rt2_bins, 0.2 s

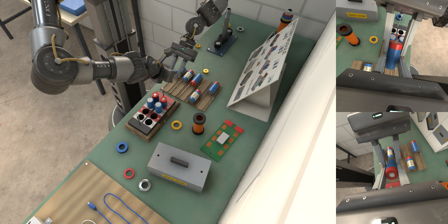R 375 -43 984, -12 70 -70, 99 17 0, 31. L 370 -19 967, 11 -70 -70, -99 -16 0, 31. Base. Camera 894 -529 1708, -43 38 -82, 70 71 -4

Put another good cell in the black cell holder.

0 128 128 128 128 128 128 254 128 128 128 128 128 128 254 128 128 128
